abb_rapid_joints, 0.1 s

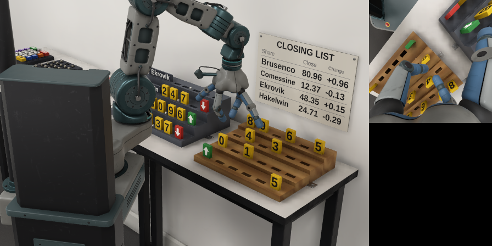R joints 19 40 4 120 -6 56 -19, 395 -309 91, 5 4 -100, 82 -57 2, 21, tips 0 -20 157, 124 0 138, 0 20 157, -124 0 138. Torso joints 552. Base. Camera -1149 -449 764, 90 16 -41, 18 -98 1
MoveAbsJ [19.3,40.2,3.8,120.0,-6.3,56.4,-19.4], vmax, fine, tool0;
g_MoveTo 21.0;
Set_thumb [0.0,-19.8,156.9];
Set_index [123.9,0.0,137.8];
Set_middle [0.0,20.2,157.5];
Set_ring [-123.9,0.0,137.7];
Set_torso [552.4];
Set_base [0.0,0.0,0.0];

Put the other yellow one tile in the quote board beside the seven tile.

MoveAbsJ [24.8,41.2,5.8,119.3,-5.3,55.7,-26.5], vmax, fine, tool0;
g_MoveTo 20.6;
Set_thumb [0.0,-19.6,156.9];
Set_index [123.9,0.0,137.7];
Set_middle [0.0,20.3,157.4];
